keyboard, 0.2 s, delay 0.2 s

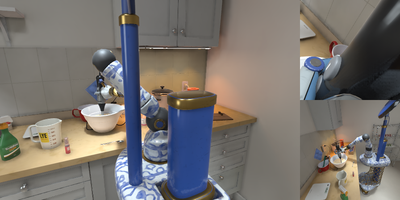R -368 232 1098, -83 14 54, 55 0 84, 4, tips 0 -4 142, 12 12 142, -6 7 137. Base. Camera 497, 0 25 97, 100 1 0

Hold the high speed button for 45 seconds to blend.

> d3 w3 x4
